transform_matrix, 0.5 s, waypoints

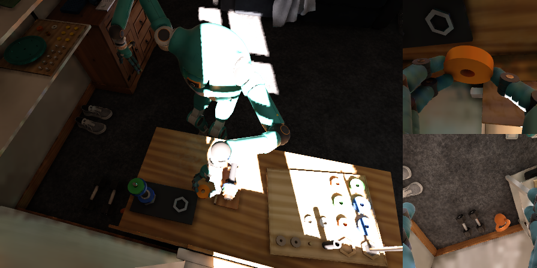R 225 -435 190, -1 -1 -100, 0 100 -1, 126, tips 0 -75 146, 12 74 147, -12 74 147. L 610 358 221, 48 -2 -88, -12 99 -8, 44, tips 0 31 145, 12 -33 147, -12 -27 146. Base. Camera 799 519 1181, -37 -30 -88, -56 83 -4
right matrix: -1.000 0.001 -0.006 0.225 0.001 1.000 -0.012 -0.435 0.006 -0.012 -1.000 0.190; gripper: 0.126; thumb: 0.000 -0.075 0.146; index: 0.012 0.074 0.147; middle: -0.012 0.074 0.147
left matrix: -0.868 -0.117 0.483 0.610 -0.143 0.990 -0.018 0.358 -0.476 -0.084 -0.876 0.221; gripper: 0.044; thumb: 0.000 0.031 0.145; index: 0.012 -0.033 0.147; middle: -0.012 -0.027 0.146
base: 0.000 0.000 0.000

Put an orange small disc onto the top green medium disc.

right matrix: -1.000 0.001 -0.005 0.225 0.001 1.000 -0.010 -0.435 0.005 -0.010 -1.000 0.190
left matrix: -0.870 -0.016 0.493 0.708 -0.054 0.997 -0.063 0.199 -0.490 -0.081 -0.868 0.293; gripper: 0.029; thumb: 0.000 0.007 0.137; index: 0.012 -0.009 0.140; middle: -0.012 -0.013 0.142
